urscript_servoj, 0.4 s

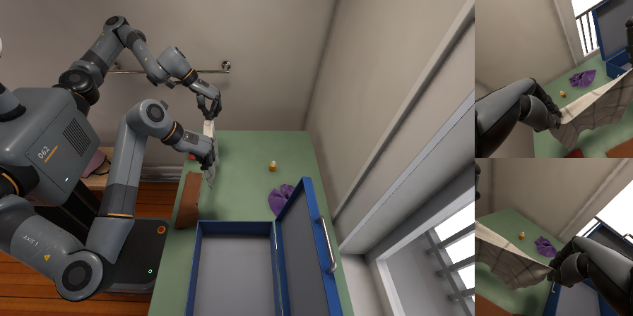R joints 64 39 -47 123 46 -103 79, 529 5 285, -1 9 -100, 100 1 -1, 0, tips 16 40 124, 24 52 125, 6 50 126, -13 48 121. L joints 73 100 -63 137 75 -58 69, 526 213 286, 1 -16 -99, -100 -2 -1, 0, tips 15 -37 124, 23 -44 123, 6 -51 125, -13 -47 121. Torso joints 617. Base. Camera 666 -450 825, -5 65 -76, 100 5 -2
servoj([1.1174, 0.6745, -0.8262, 2.1389, 0.8113, -1.8011, 1.3754]) # right
rq_move(255) # right
set_thumb([0.016, 0.040, 0.124]) # right
set_index([0.024, 0.052, 0.125]) # right
set_middle([0.006, 0.050, 0.126]) # right
set_ring([-0.013, 0.048, 0.121]) # right
servoj([1.2666, 1.7416, -1.1066, 2.3975, 1.3025, -1.0137, 1.2124]) # left
rq_move(255) # left
set_thumb([0.015, -0.037, 0.124]) # left
set_index([0.023, -0.044, 0.123]) # left
set_middle([0.006, -0.051, 0.125]) # left
set_ring([-0.013, -0.047, 0.121]) # left
set_torso([0.617])
set_base([0.000, 0.000, 0.0000])

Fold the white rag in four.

servoj([1.1028, 0.6712, -0.8654, 2.1303, 0.7795, -1.7881, 1.3720]) # right
set_thumb([0.019, 0.059, 0.117]) # right
set_index([0.023, 0.040, 0.120]) # right
set_middle([0.006, 0.042, 0.122]) # right
servoj([1.2304, 1.7092, -1.1336, 2.4070, 1.2028, -1.0266, 1.2356]) # left
set_thumb([0.019, -0.058, 0.116]) # left
set_index([0.023, -0.037, 0.120]) # left
set_middle([0.006, -0.044, 0.122]) # left
set_ring([-0.012, -0.047, 0.121]) # left
set_base([0.000, 0.000, 0.0001])
